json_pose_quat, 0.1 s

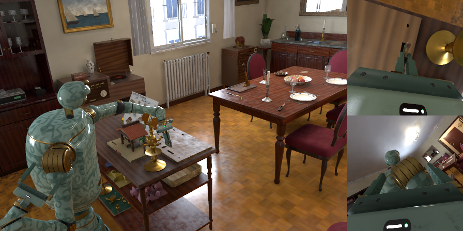R 48 -317 1196, 47 72 51, 84 -19 -51, 110. L 528 513 870, 22 -33 -92, -82 -57 1, 7. Base. Camera 550 -1324 1814, 1 92 -38, 100 -4 -7
{"right": {"position": [0.048, -0.317, 1.196], "rotation": [0.630, -0.486, -0.086, -0.600], "gripper": 0.110}, "left": {"position": [0.528, 0.513, 0.870], "rotation": [0.097, 0.869, -0.452, 0.179], "gripper": 0.007}, "base": [0.000, 0.000, 0.000]}

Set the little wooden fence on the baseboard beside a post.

{"right": {"position": [0.047, -0.317, 1.196], "rotation": [0.630, -0.485, -0.087, -0.601]}, "left": {"position": [0.494, 0.529, 0.906], "rotation": [0.116, 0.870, -0.448, 0.169], "gripper": 0.000}}
